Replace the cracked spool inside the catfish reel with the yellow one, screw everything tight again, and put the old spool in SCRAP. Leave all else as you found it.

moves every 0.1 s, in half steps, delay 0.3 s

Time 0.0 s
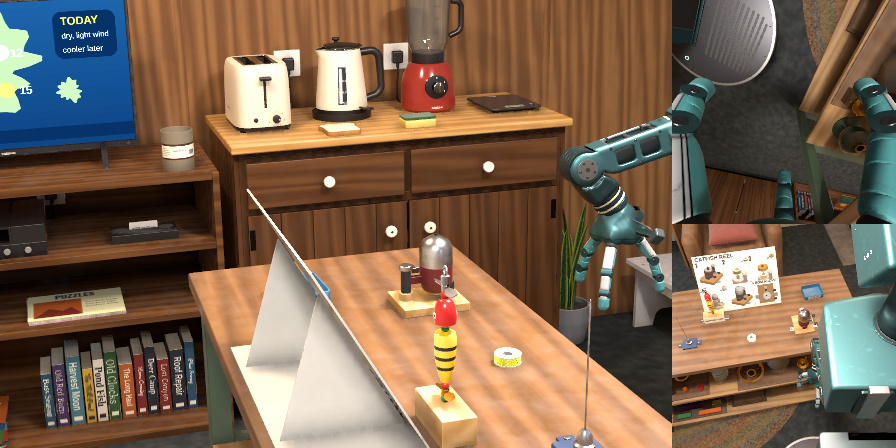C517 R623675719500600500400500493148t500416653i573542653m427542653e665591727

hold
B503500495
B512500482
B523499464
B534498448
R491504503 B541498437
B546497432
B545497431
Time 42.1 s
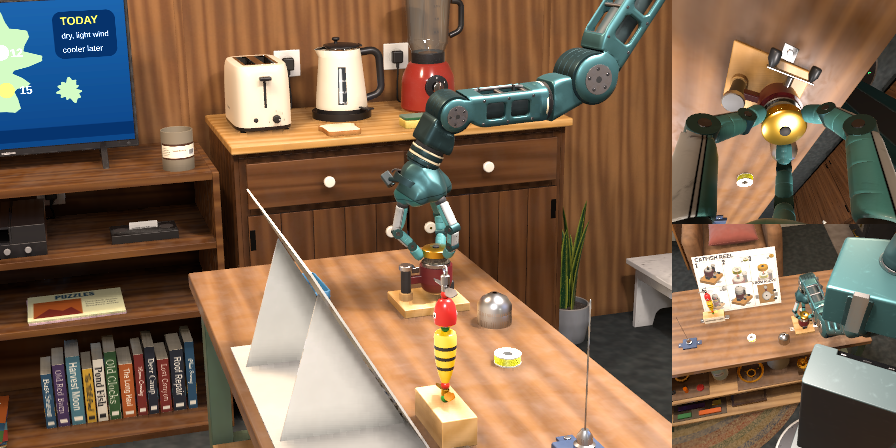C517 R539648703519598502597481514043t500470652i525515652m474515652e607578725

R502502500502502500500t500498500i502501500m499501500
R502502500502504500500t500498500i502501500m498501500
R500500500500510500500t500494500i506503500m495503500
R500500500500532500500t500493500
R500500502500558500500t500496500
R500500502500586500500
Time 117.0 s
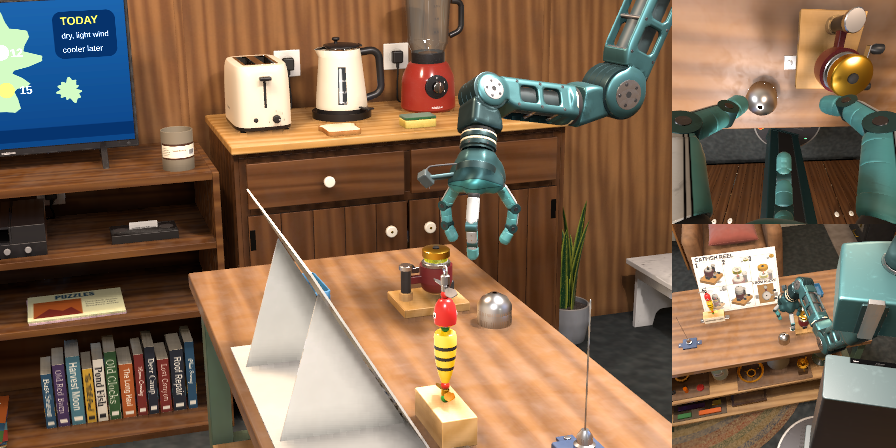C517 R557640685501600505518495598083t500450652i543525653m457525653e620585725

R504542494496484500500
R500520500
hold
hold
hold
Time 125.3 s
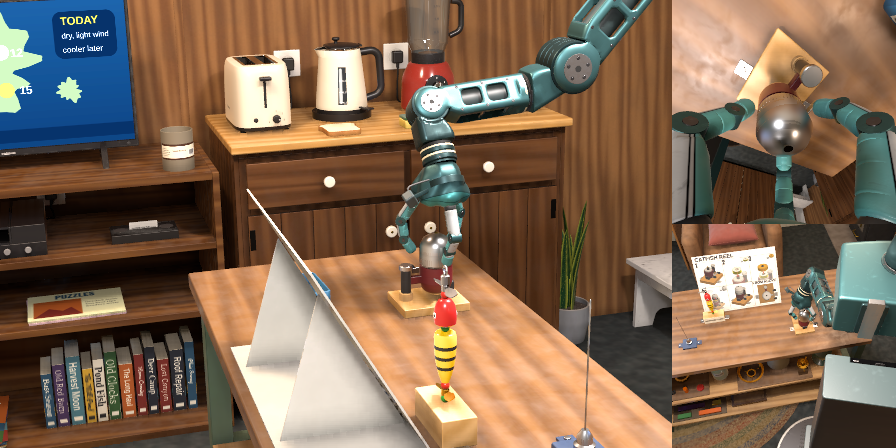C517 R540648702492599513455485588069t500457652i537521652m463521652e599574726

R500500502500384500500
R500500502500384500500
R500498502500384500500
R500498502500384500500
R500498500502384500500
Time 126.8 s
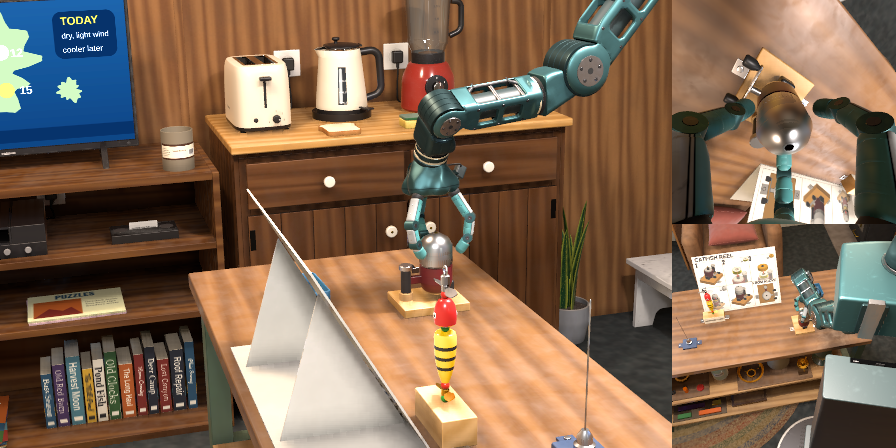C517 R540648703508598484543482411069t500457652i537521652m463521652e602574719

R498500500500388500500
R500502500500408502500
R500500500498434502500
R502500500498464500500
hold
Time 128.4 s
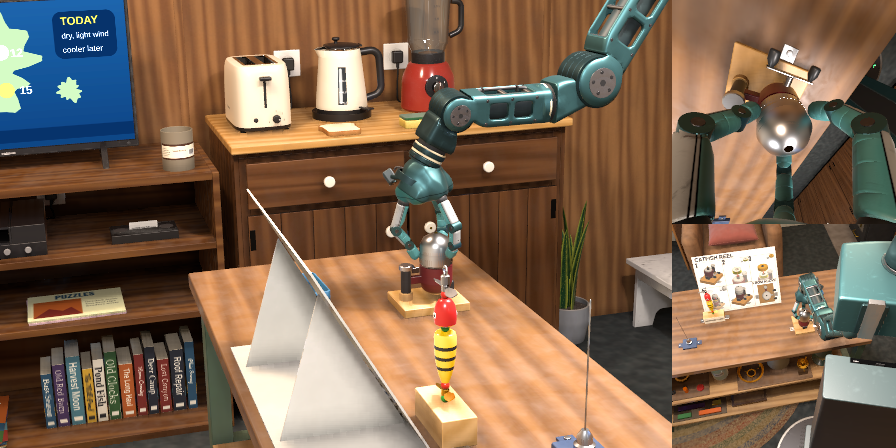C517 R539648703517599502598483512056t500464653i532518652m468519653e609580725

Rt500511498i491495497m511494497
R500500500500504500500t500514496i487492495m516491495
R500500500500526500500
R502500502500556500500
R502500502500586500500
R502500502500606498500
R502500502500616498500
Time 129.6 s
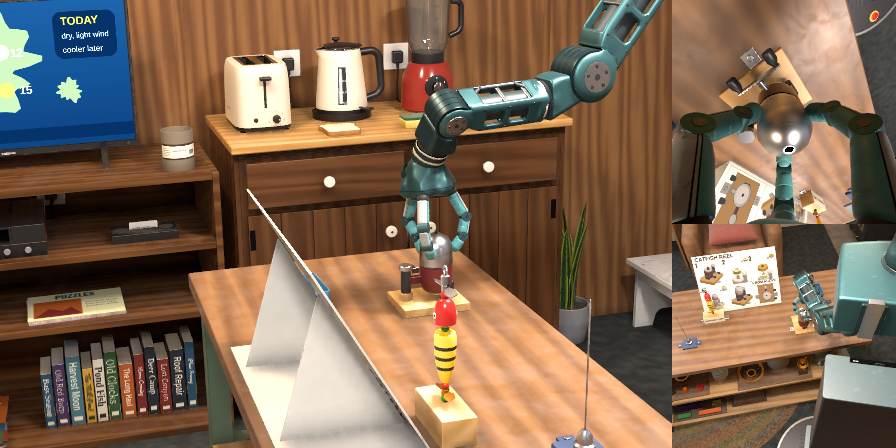C517 R540648703510598485557482419052t500466652i529517652m469518652e605577721

R502500498498618498500
R500500498498618498500
R500500498500618500500
R500500498500618500500
R500500498498618500500
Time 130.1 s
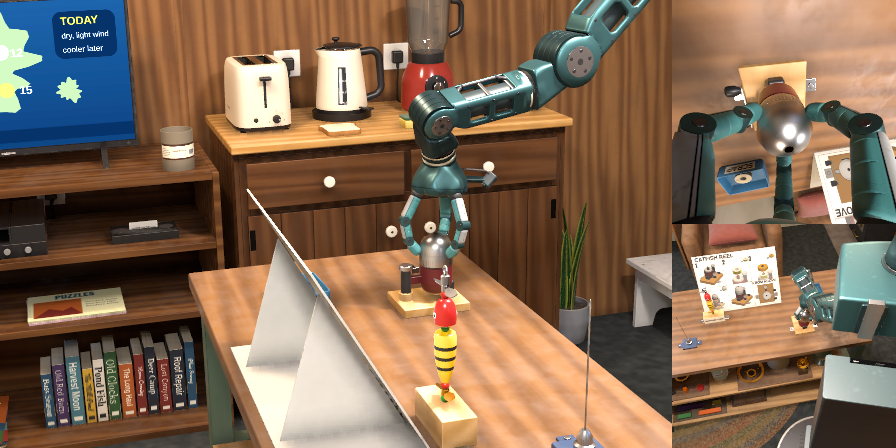C517 R540648703492598484458482411052t500466652i529517652m469518652e597569718

R498500500498618500500
R498500500498618500500
R498500500498618500500
R498500500498618502500
R498500500500618502500m513491495
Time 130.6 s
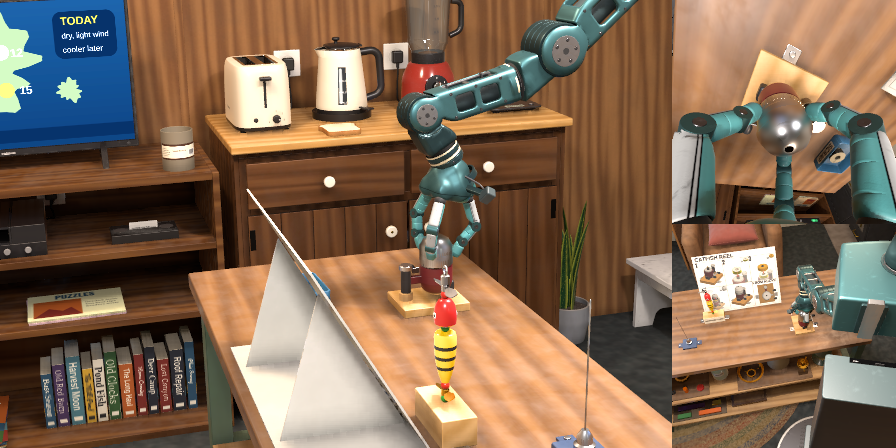C517 R540648702483598499402483492052t500466652i529517652m469518652e592565720

R496500502500620502500m513491495
R496500502498620502500m513491495
R498500502498618502500m513491495
R498500502500618502500m513491495
R498500504500618502500i487492495m513491495
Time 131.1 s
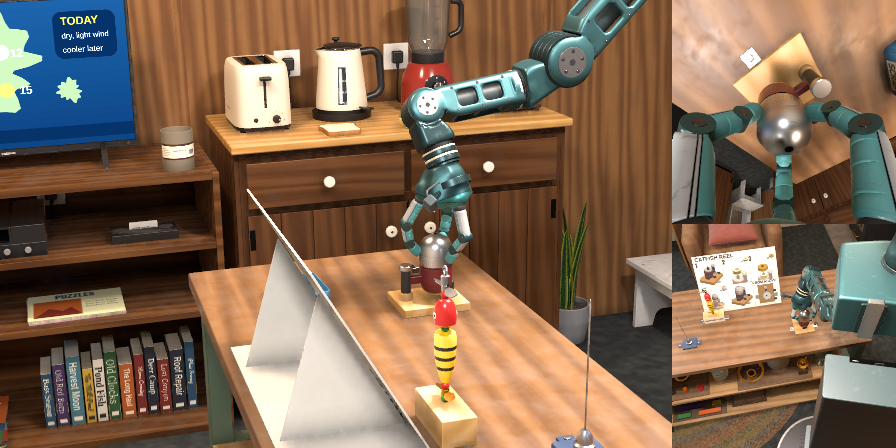C517 R540648702489598514436482575052t500466652i529517652m470518652e596570724

R498500504502620502500m513491495
R500500504502620502500m513491495
R500498504502614504500i488492496m513491495
R500498504500594504500i488492496m513491495
R500498502500568502500i488492496m513490495
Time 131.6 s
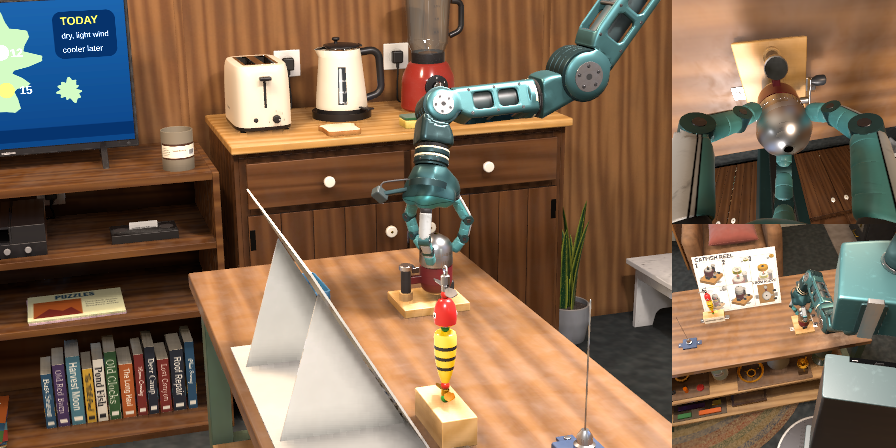C517 R539648702509598516543482588052t500465652i529517652m470518652e604577726

R500498502502536502500i488492496m513490495
Ri488492496m513490495
R500498500502502502500i488492496m513490495
Ri488492496m513490495
Ri488492495m513490495
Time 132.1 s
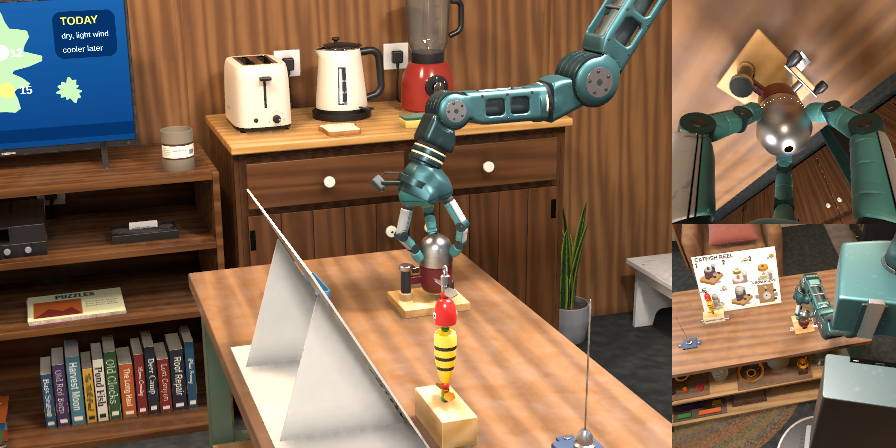C517 R539648703516598508586482547052t500465652i529517652m470518652e608579726

Rt500509498i491494497m510492497
Rt500503499i497498499m503497499
R500498500500498500500t500499500i501500500m499500500
Rt500499500i501501500m499501500
Rt500498500i501501500m499501500
R500500502500496500500t500498500i502501500m498501500
R500500500500490500500t500495500i505503500m495503500
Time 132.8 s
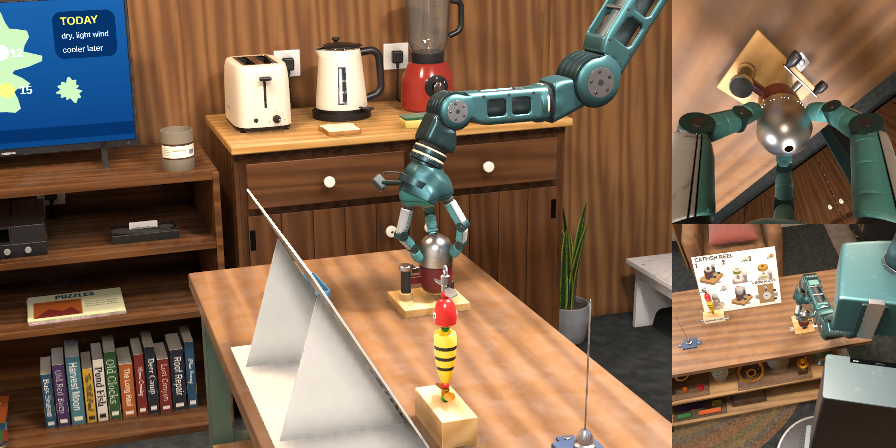C517 R539648702515599508587483547055t500464652i530517652m469518653e608580726

R502500500500468500500t500495500i505503500
R502500498500442500500
R502500500500414500500i502501500
R502500498500394500500
R502500500500384500500
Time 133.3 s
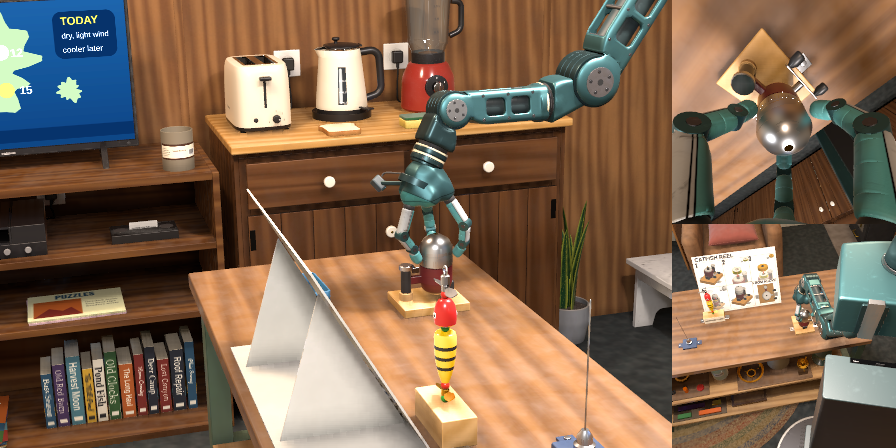C517 R540648702514598510581483556065t500459653i535520652m464521653e608580726

R500498500500382500500
R500500500500384500500
R500500500500384500500
R502500500500384498500
R502498502500384498500
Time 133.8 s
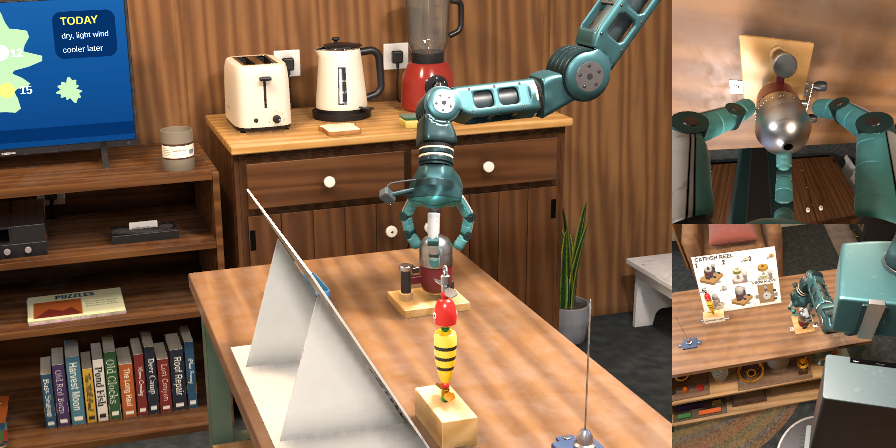C517 R540648703501598518506482598068t500458653i537521652m463521653e603576726

R502498502500382498500
R502500502500382498500
R500500500500384498500
R500498502500384500500
R500498502500384500500
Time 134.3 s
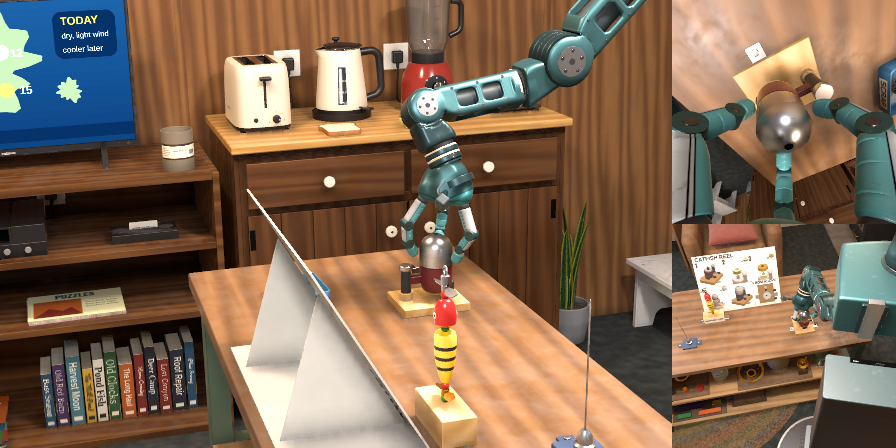C517 R540648703486598511424482563068t500458653i537521652m463521653e595569724

R500500502500384500500
R498500500500384500500
R500500500502382500500
R500500500502382500500
R498500500502384500500
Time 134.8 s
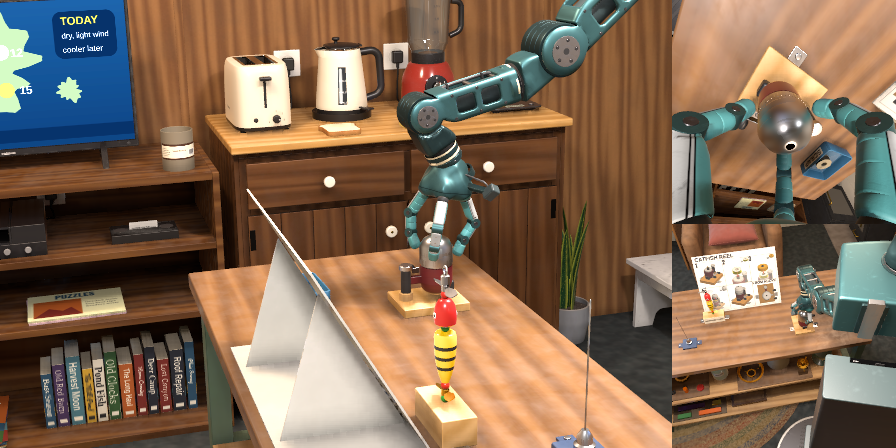C517 R540648703484598492412482457068t500458653i537521652m463521653e592565719

R498500500500384500500
R498500500500384500500
R498500500500384500500
R498500500500382502500
R500500500500382502500
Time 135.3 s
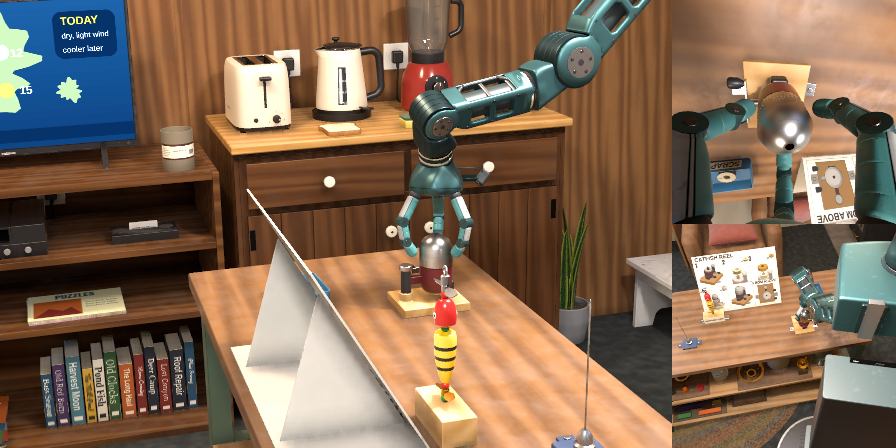C517 R539648703499598482493482402068t500458653i537521652m463521653e598570719

R500500498500384500500
R500500498500384500500
R500500500500388502500
R500502500500408502500
R498500500500434502500
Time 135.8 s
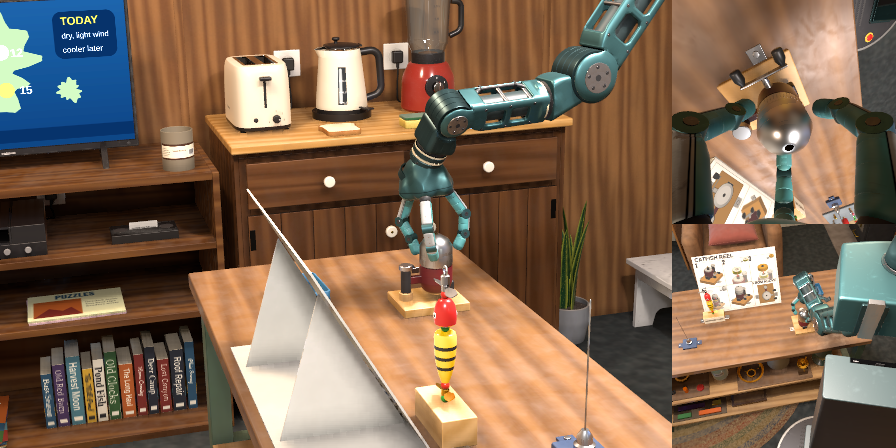C517 R540648703515598490581482445068t500458653i537521652m463521653e606577722

R500500500500464500500
hold
R500500500
hold
Rt500503500i498499500m503499500
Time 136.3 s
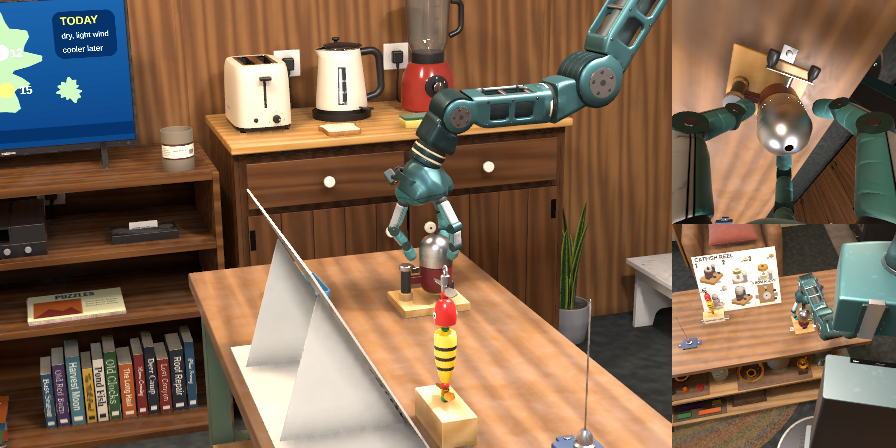C517 R539648703517599503598483512068t500458653i537521652m463521653e609580724

Rt500505500i496498500m504497500
Rt500505500
Rt500505500i496498500m505497500
Rt500505500i496498500m505497500
Rt500505500i496498500m505497500
Rt500501500i496498500m501500500
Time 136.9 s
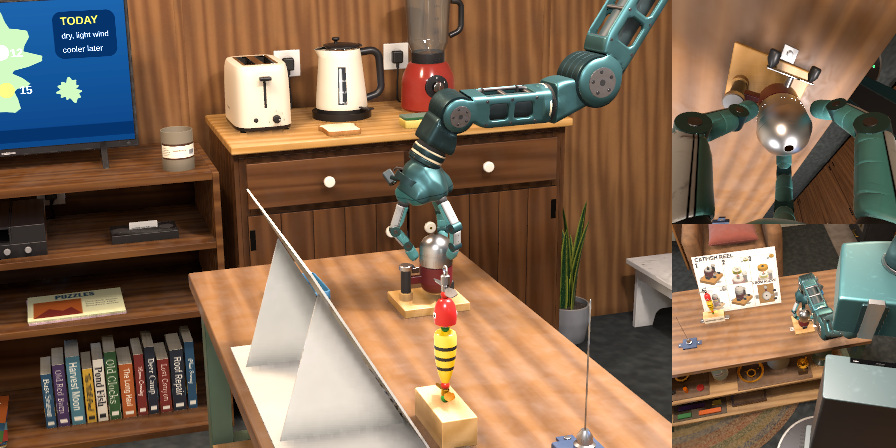C517 R539648703517598503598483512061t500462653i534520652m466519653e609580724

Rt500501500i499500500m501499500
R502502500t500508498i492495498m509495497
Rt500514495i485491494m518490493
R502502500498504500500t500519493i479488491m523487490
R502500502498528500500
R502500502500556498500t500517494
R502500502500588498500
